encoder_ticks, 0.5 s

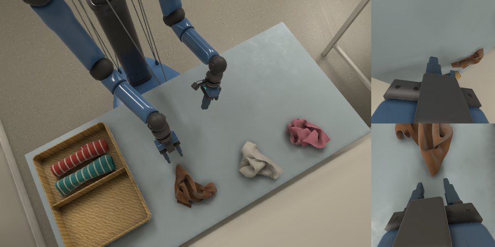R joints -17 22 69 -10 -61 19, 656 -74 70, 50 0 -86, 0 -100 0, 51. L joints 6 3 96 28 -84 72, 524 161 89, 30 -43 -85, 91 -13 39, 0. Torso joints 759. Base. Camera 932 -107 1318, -29 12 -95, 49 87 -4
1855,2293,2828,1937,1349,2269,51,2120,2088,3140,2363,1097,2865,0,759,0,0,2048

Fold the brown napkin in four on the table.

1865,2372,2631,1928,1467,2283,48,2120,2087,3140,2363,1097,2865,0,759,0,0,2048
